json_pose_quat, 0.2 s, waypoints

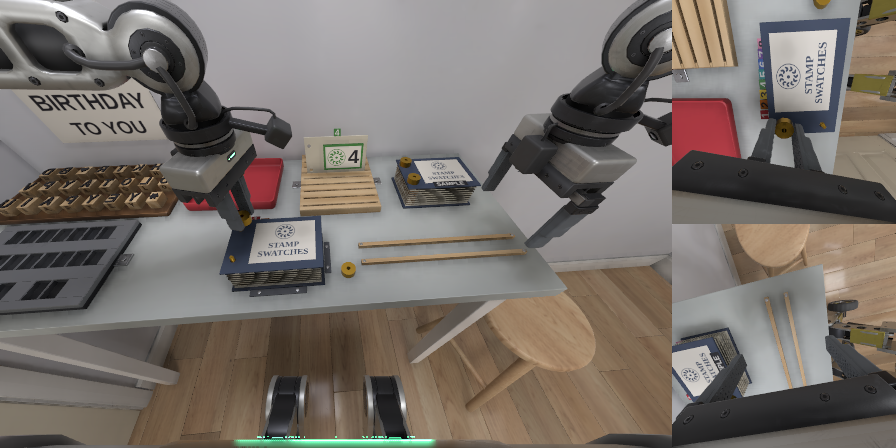R 363 -270 100, 0 0 -100, -100 -8 0, 110. L 360 149 90, 0 0 -100, -98 19 0, 24. Base. Head 0 49. Camera 118 0 343, 66 0 -75, 0 -100 0
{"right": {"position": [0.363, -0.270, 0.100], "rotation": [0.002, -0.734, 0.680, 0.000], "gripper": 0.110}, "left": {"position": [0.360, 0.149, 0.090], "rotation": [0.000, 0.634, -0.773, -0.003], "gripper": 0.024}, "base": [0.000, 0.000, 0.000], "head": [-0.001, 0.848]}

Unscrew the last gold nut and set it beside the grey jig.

{"right": {"position": [0.363, -0.271, 0.100]}, "left": {"position": [0.363, 0.115, 0.090], "rotation": [0.000, 0.471, -0.882, -0.003], "gripper": 0.013}, "head": [-0.004, 0.847]}
